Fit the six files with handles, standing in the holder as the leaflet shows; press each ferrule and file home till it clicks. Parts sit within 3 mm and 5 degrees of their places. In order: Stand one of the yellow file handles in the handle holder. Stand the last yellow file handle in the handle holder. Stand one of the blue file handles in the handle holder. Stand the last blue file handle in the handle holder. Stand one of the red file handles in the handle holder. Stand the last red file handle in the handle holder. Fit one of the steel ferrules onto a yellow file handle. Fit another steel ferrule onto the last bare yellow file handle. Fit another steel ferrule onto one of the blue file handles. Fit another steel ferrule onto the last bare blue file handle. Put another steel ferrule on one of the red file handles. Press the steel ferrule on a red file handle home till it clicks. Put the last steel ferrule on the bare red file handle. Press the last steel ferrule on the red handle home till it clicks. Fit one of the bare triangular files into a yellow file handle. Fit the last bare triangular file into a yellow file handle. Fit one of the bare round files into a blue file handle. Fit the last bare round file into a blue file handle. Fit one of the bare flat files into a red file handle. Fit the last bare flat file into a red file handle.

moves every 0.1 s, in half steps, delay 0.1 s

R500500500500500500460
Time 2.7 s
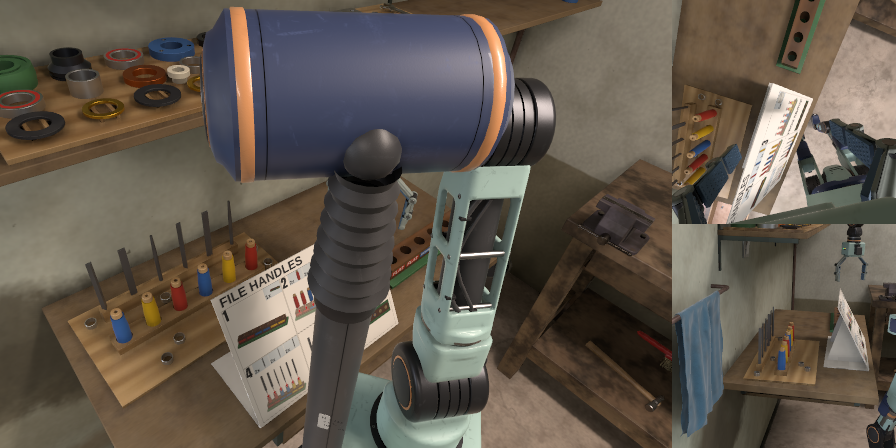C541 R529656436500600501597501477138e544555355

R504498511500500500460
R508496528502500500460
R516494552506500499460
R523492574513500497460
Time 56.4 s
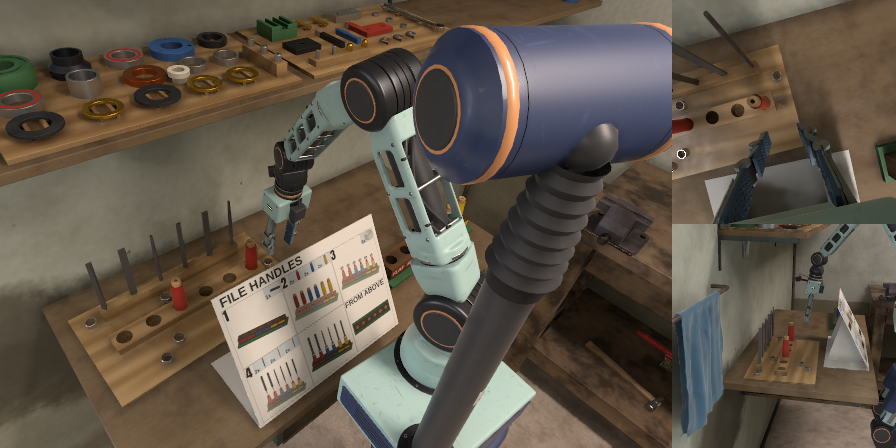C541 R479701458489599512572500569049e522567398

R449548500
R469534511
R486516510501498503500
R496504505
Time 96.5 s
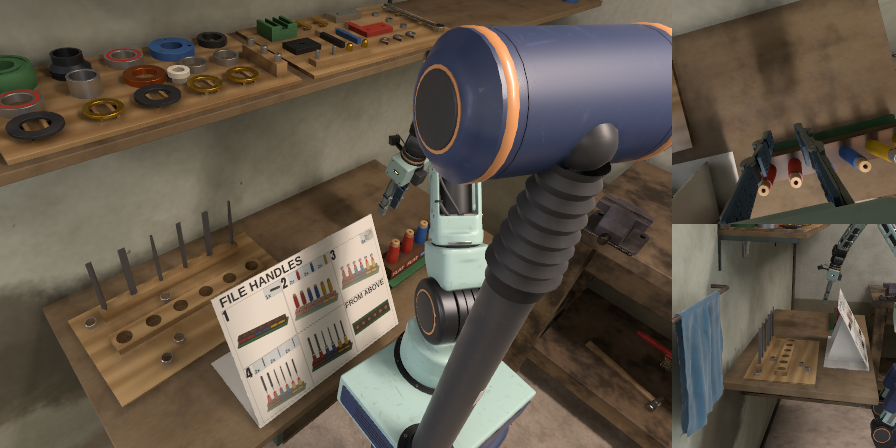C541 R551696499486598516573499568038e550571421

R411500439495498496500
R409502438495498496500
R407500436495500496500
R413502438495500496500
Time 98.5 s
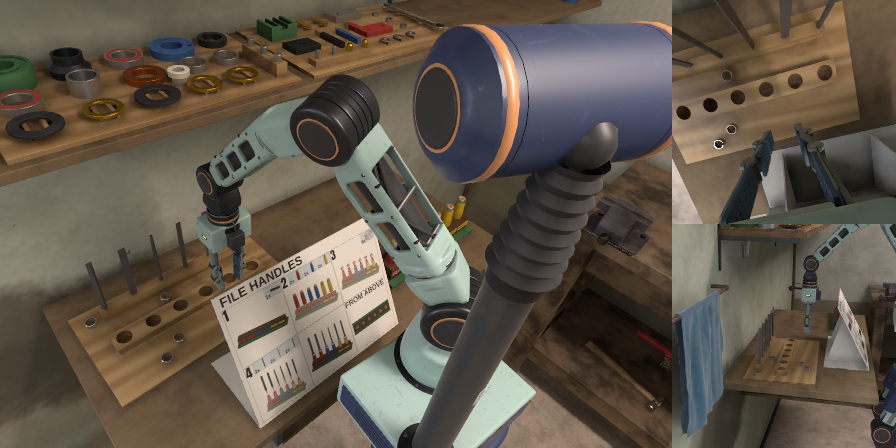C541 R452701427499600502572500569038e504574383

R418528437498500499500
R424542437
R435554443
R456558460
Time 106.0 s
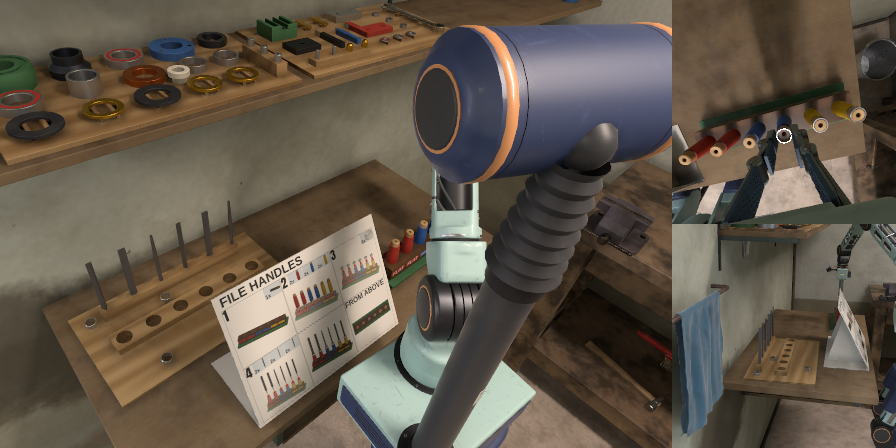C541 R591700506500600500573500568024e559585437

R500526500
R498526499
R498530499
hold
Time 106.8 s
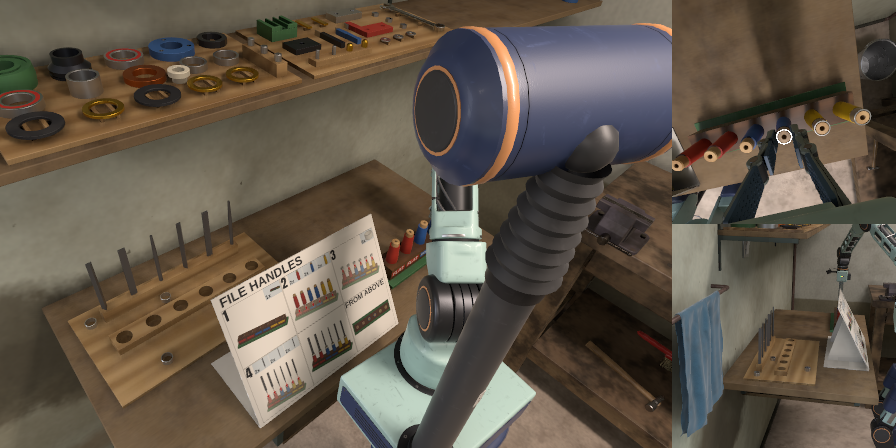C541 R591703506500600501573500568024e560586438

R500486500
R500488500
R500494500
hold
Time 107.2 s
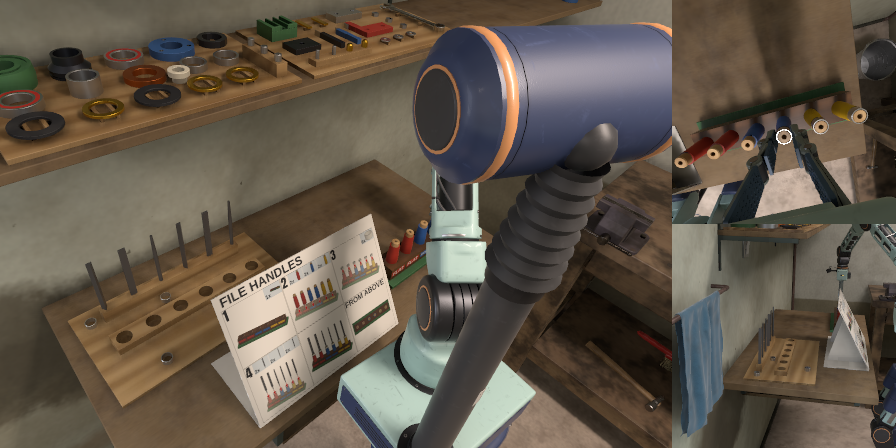C541 R591701506500600500573500568024e560586437

hold
R498504499
R498510499
hold
R501504498500500500514
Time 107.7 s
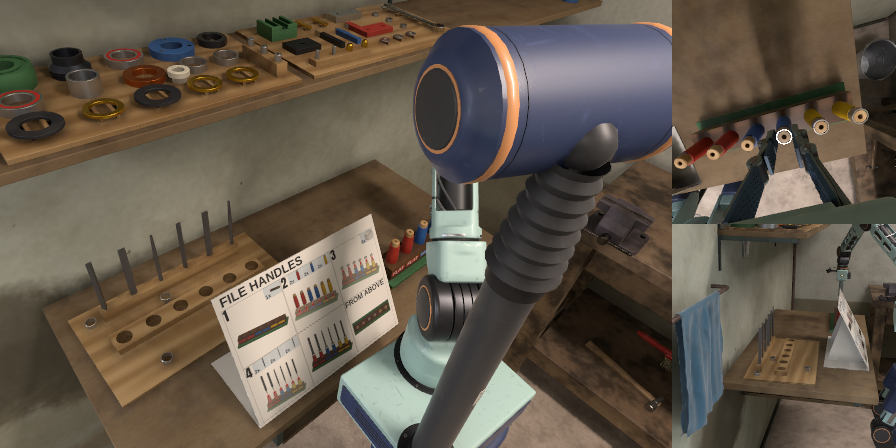C541 R591702506500600500573500568024e560586437

hold
hold
hold
R497500503
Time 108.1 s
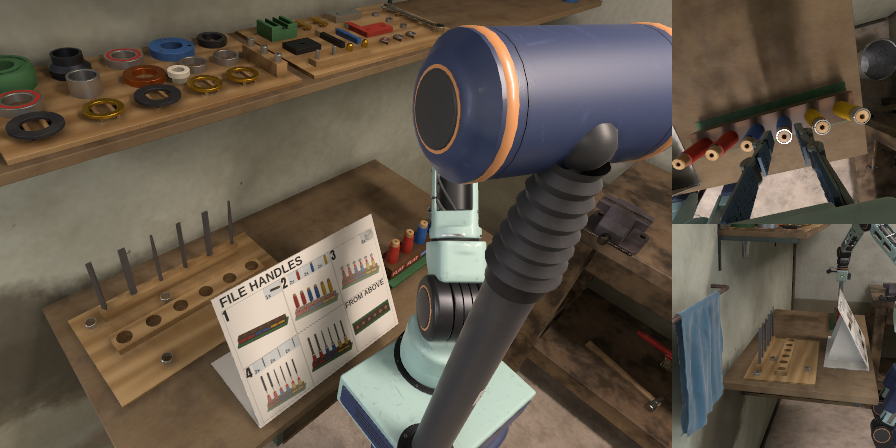C541 R591702506500600500573500568038e560586437

R483494513
R463488522
R435486519
R413486507e451492488
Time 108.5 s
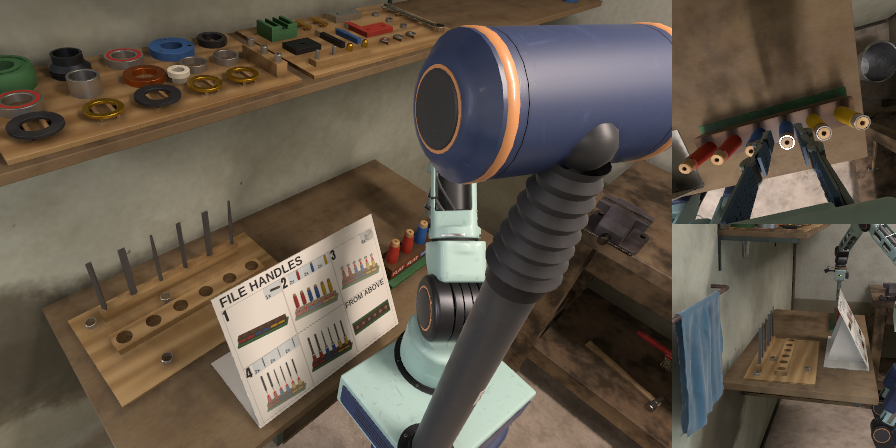C541 R587701508500600500573500568038e558586438

R400488490502500501500e446480478
R397494474501500503500e451472469
R402496465503500503500e455470464
R401500461
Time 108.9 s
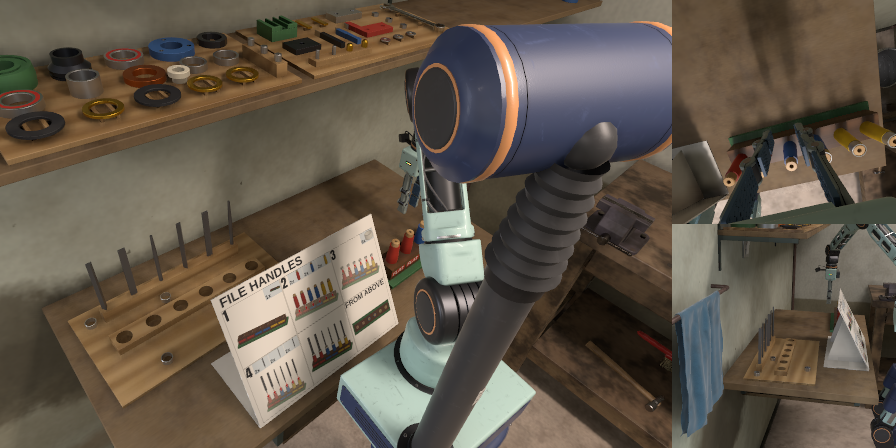C541 R566699506499600501573500568038e547582433

R404500458501500503500
R403500455503498503500
R408500455503498503500
R404502453503500505500
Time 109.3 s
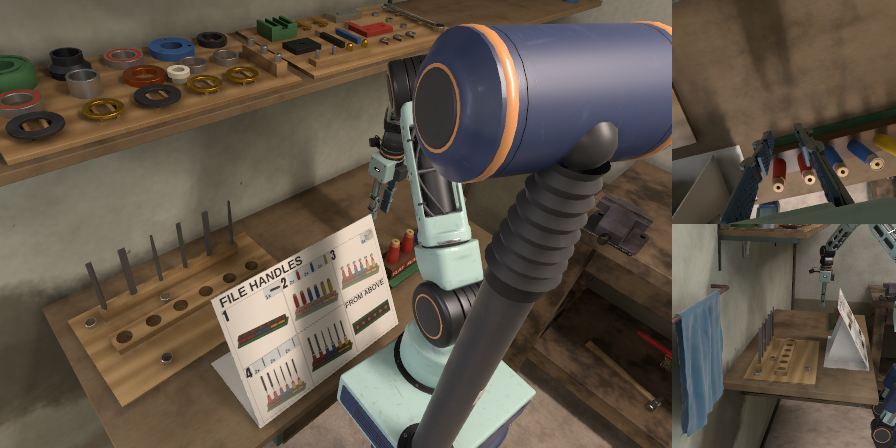C541 R544699497498600504573499568038e538576424

R406502454503500505500
R404502453503500505500
R404502452503500503500
R406504452503500503500
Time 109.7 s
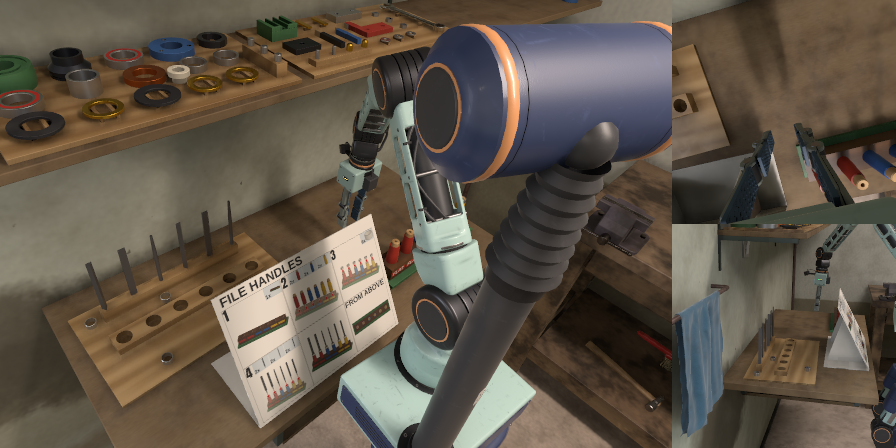C541 R523699487494600506573500568038e532572415

R404504452504498506500
R404504452504498506500e468494462
R408504453504500506500e464498463
R406504452503500505500e467500466
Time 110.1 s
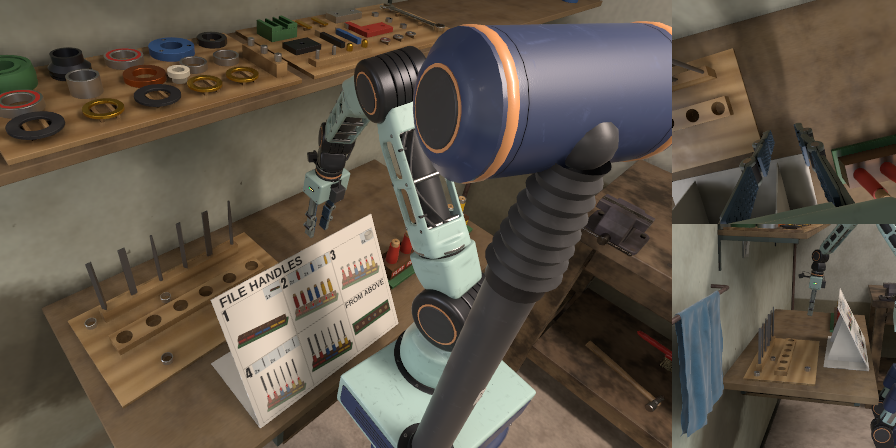C541 R502700476491599510572500569038e525570407

R405504450503500503500
R406506452505500504500
R406506452504498506500
R408506453503498505500
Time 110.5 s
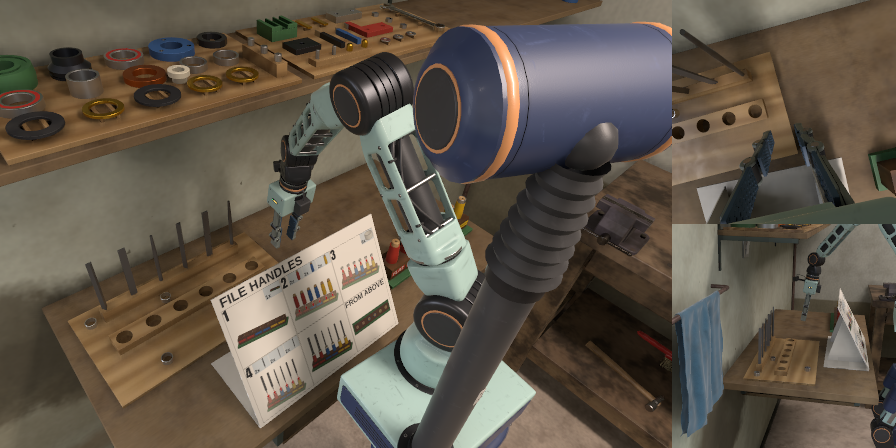C541 R481701465488598513573499569038e517570399

R408506453503500503500
R405508450505500504500
R403510449504500506500
R404510452
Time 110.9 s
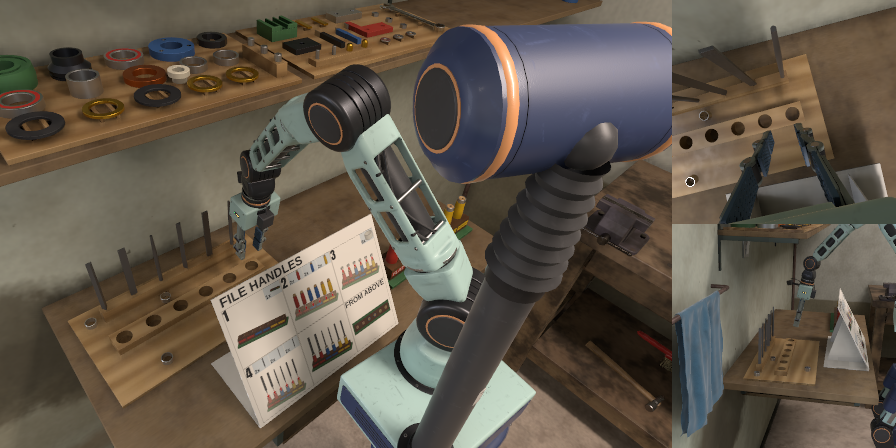C541 R460702454486598516572499569038e508573392

R408512455503500503500
R404514453
R407516457501498503500e452538465
R409522457501498503500
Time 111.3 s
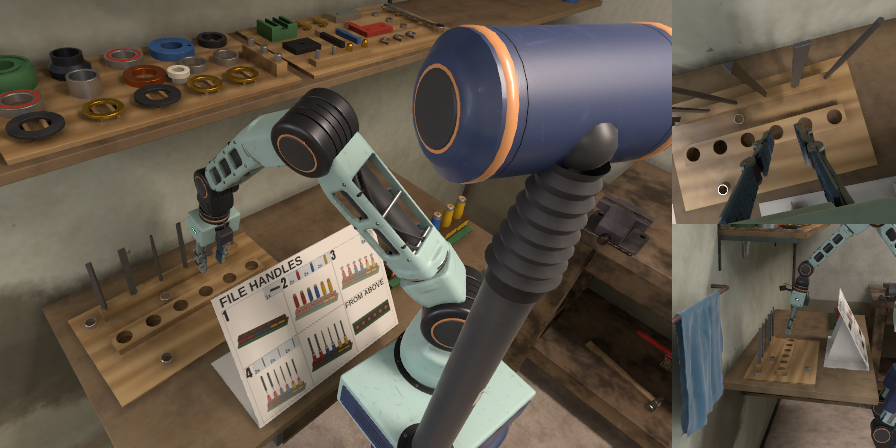C541 R439705443484597518572499569038e498580384

R409534462
R418544469501500503500
R441550482
R467546498
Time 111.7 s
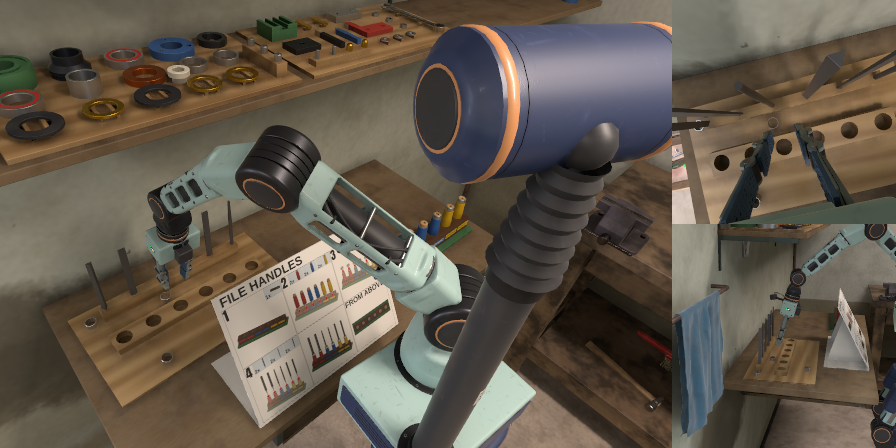C541 R419712434483597518572499569038e487592378

R486530504
R497514503
hold
hold
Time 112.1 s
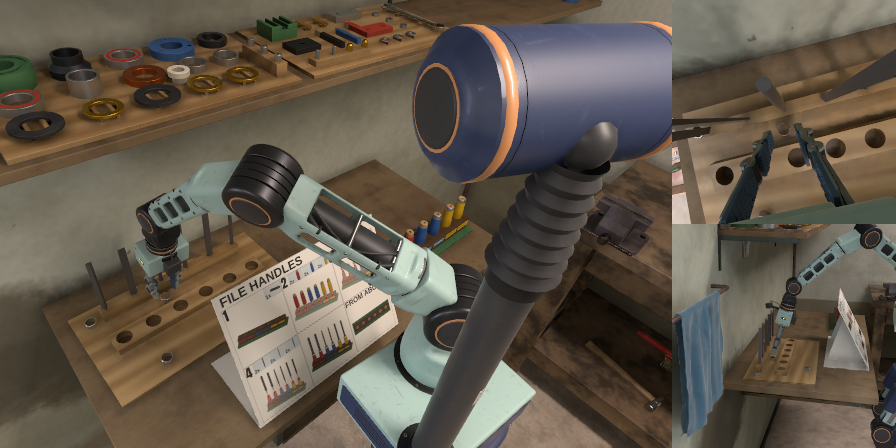C541 R415719434483597518572500569038e483598379

hold
R497514503
R494530504
R494534504
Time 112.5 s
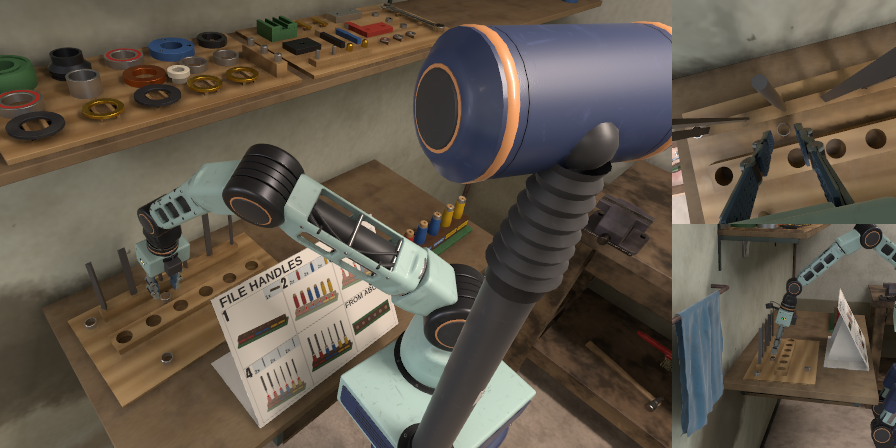C541 R415720434482597518572500569038e483599380

R495526503
R497516503
R499510504500500500462
R499508502
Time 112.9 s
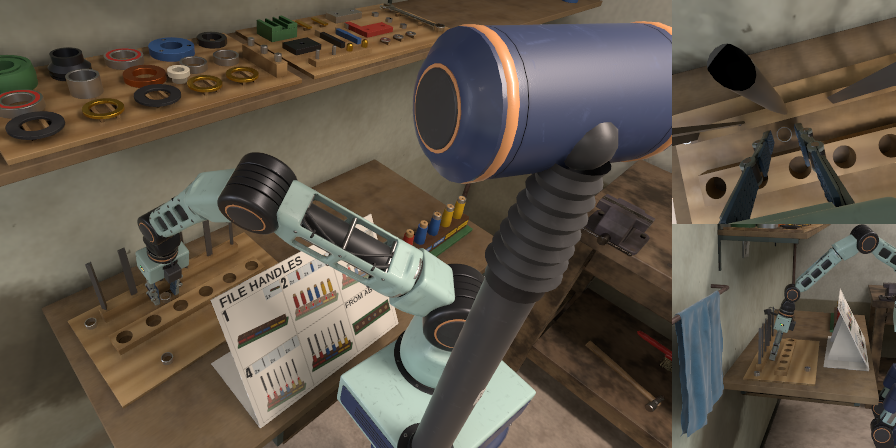C541 R414726435482597518572500569038e481603381

hold
hold
R503478503
R512456508
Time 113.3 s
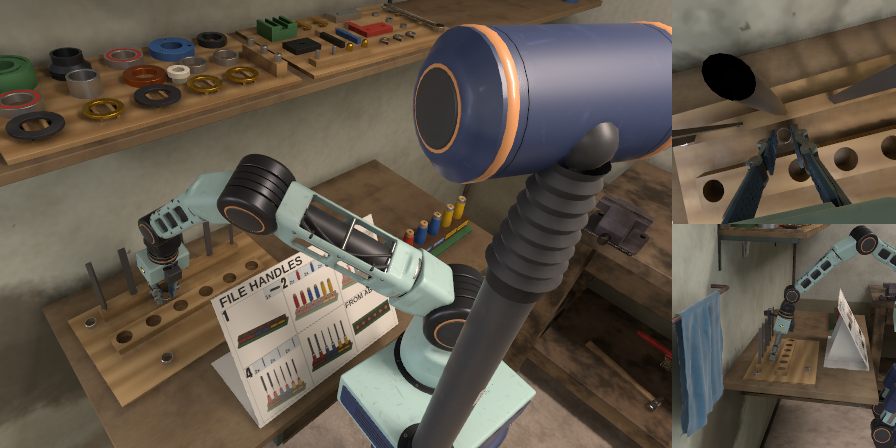C541 R414727435482597518572500569024e480604381

R537442521
R563440531
R580446537500500500500
R589454538
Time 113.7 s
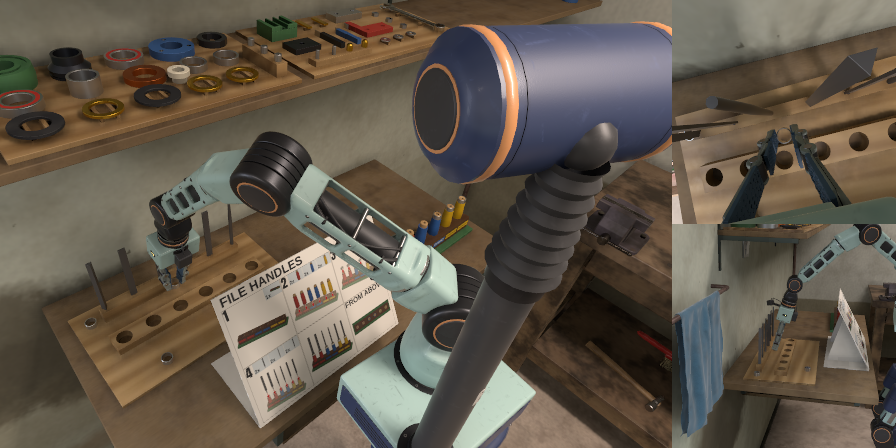C541 R421716439482597519572500569024e487593383

R597462538e553444519
R597466538e553450519
R596470536e554456522
R597472536e556458521
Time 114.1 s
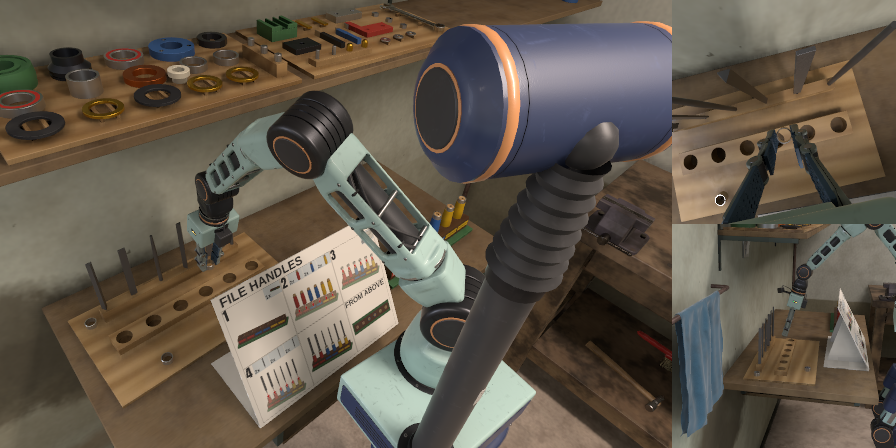C541 R442707448481596519572500570024e499580388

R600474535
R602476536
R599478533
R599478533498502499500
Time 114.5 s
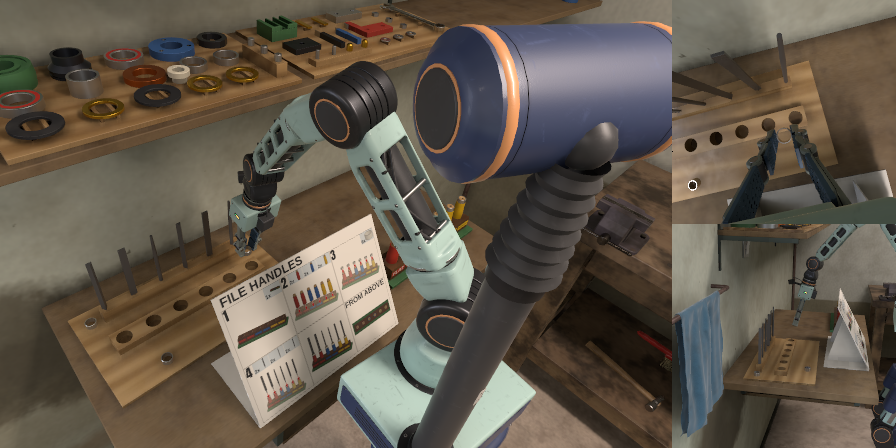C541 R464701456481596519572500569024e513570393

R599478533
R600478535
R601480533
R601482533
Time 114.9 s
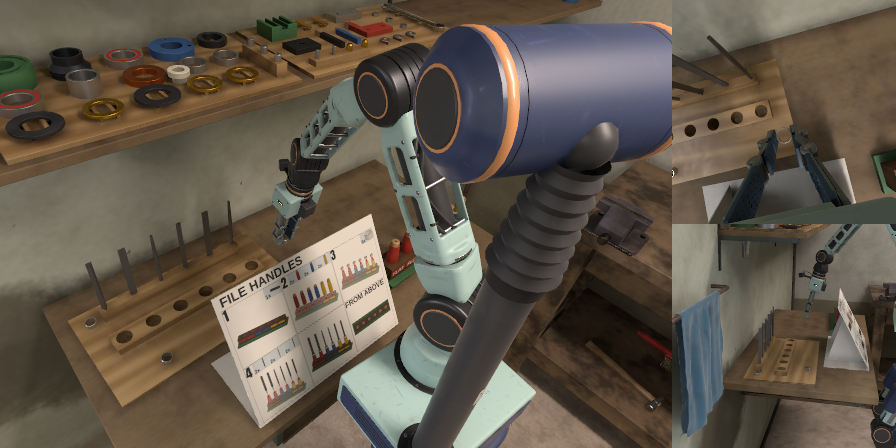C541 R487695464481596519572501569024e527564397

R601482533
R603482534
R601482533
R601482531e532494504
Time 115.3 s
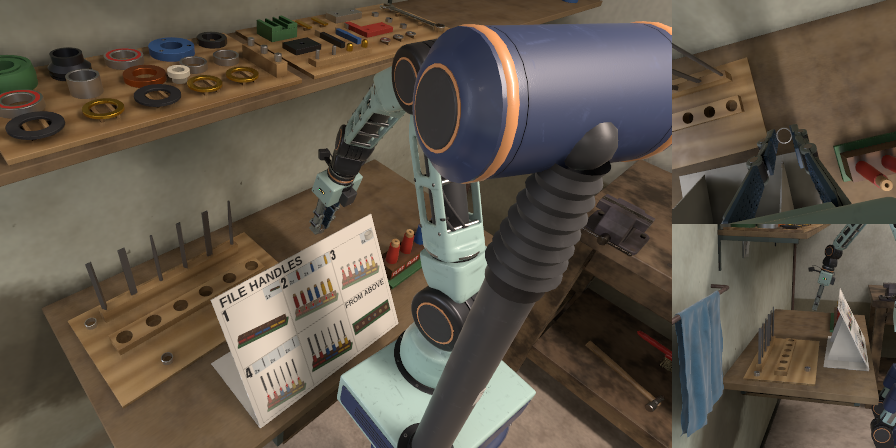C541 R509691472482596519573500569024e539561399

R601484531
R603484534
R603486534
R604486535
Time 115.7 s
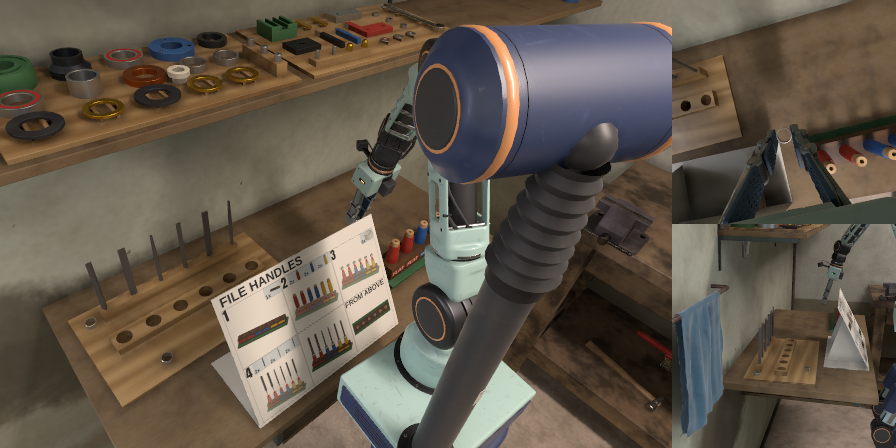C541 R532687479482597519572500569024e547560401

R601490533
R603492534500502500500
R603494532
R605500533
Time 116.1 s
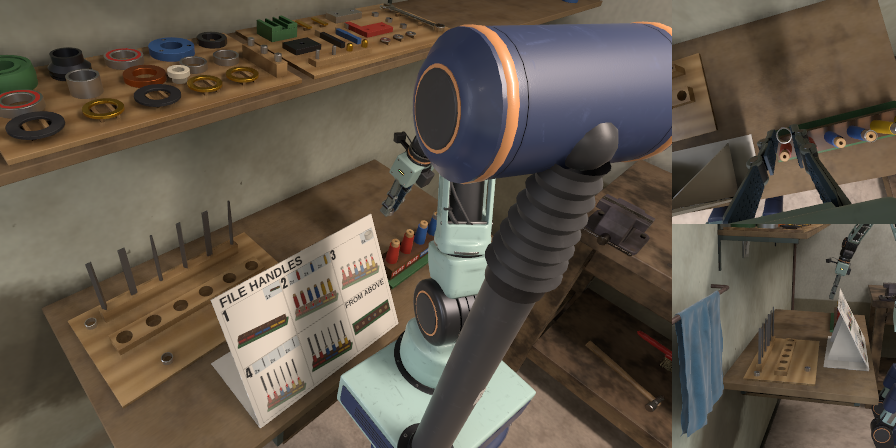C541 R555685486482597519573501569024e554562406

R597514532
R584528528
R558540517
R531544508
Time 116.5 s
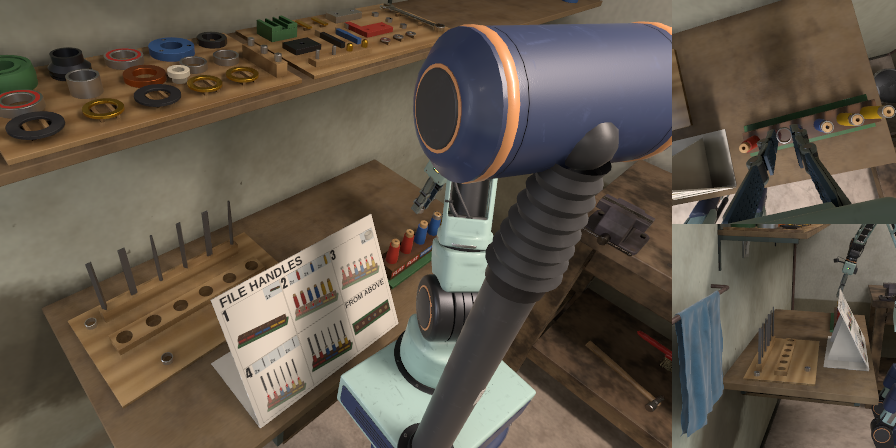C541 R576688493482597518573501568024e561567416

R509532503
R500514500
hold
hold
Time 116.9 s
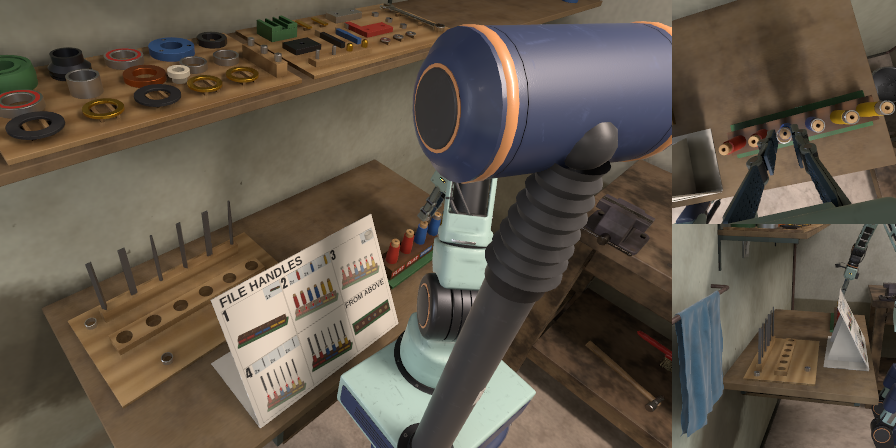C541 R580695494482597519573500568024e564570421

hold
hold
R500500500
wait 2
R500512500
R500522500
R500522500
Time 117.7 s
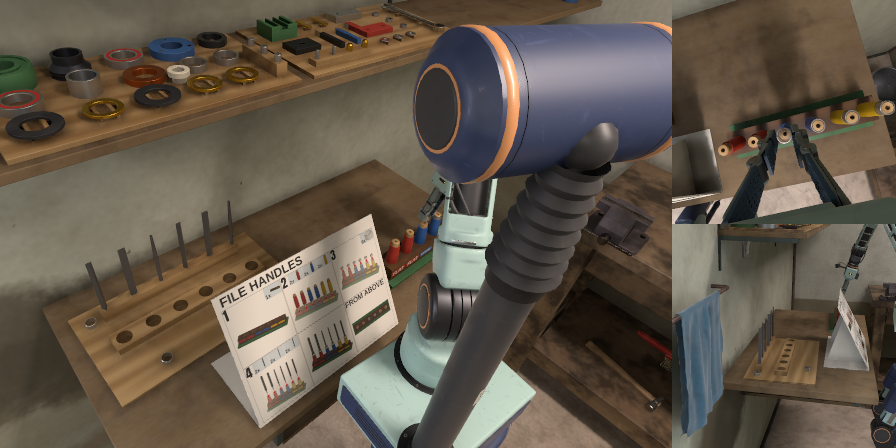C541 R580696494482597519573500568024e564570421

R500516500
R500514500e495506509
R500516500
R498522499
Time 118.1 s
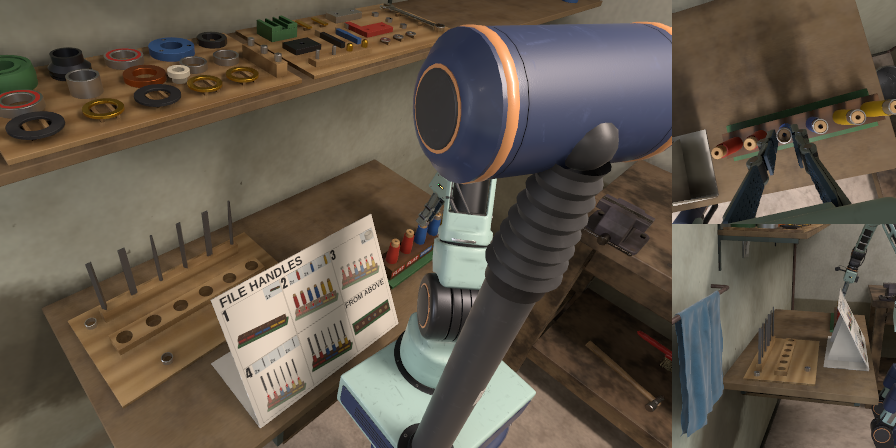C541 R580700494482597519573500568024e564572423

R500526500
R498526499
R498528499
R496526499
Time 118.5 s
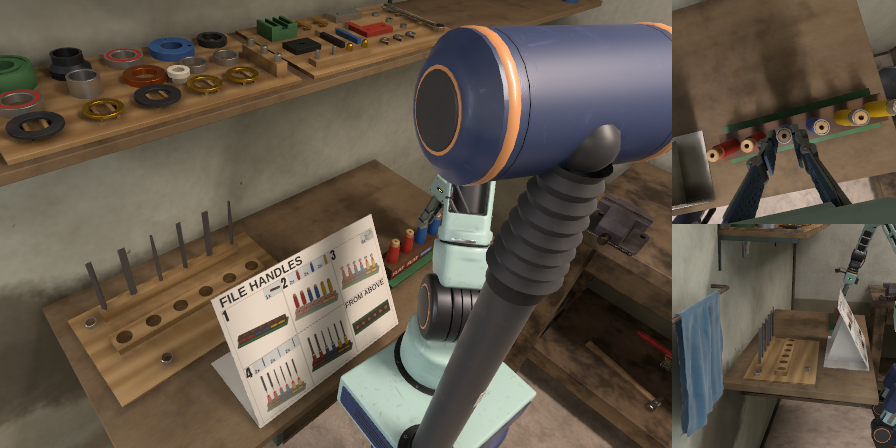C541 R580702495482596520573499568024e565573425

R497520497
R497510497
R499500497
R499492497
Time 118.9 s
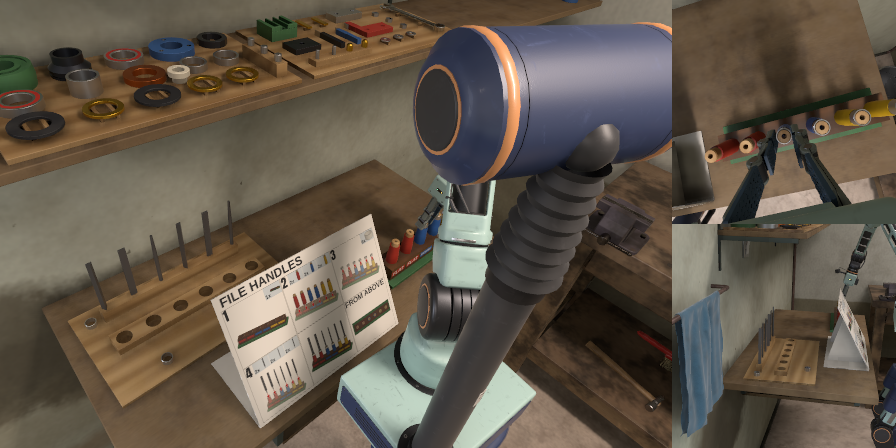C541 R580703494482596520573500568024e565573425

R498486499
R498486499
hold
hold
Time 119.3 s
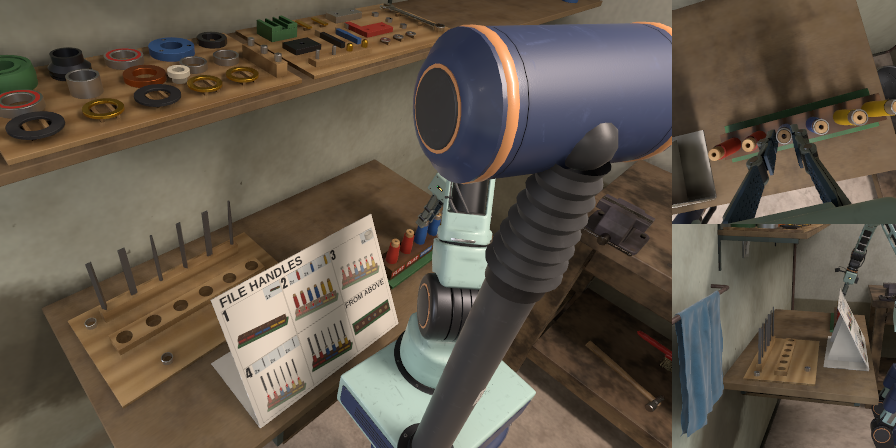C541 R580701494483597519573499568024e564572424

hold
R498506499
R498510499
R500508500
R501504498499500502514
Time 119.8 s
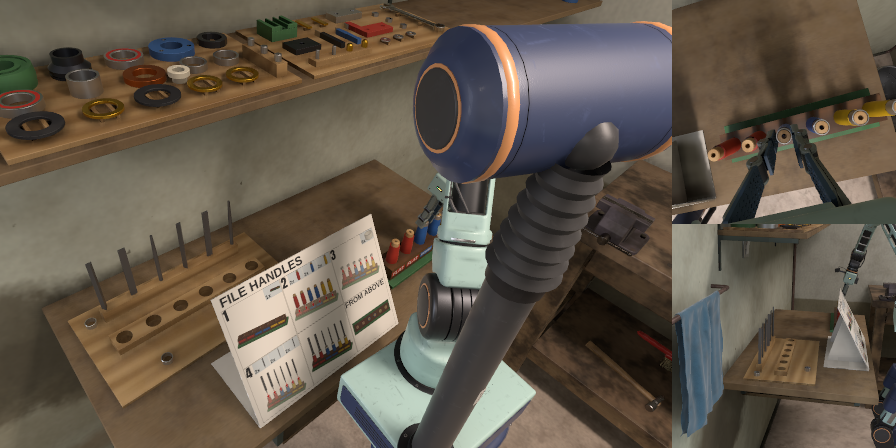C541 R580702494483597519573499568024e564573424

hold
hold
hold
R497498503
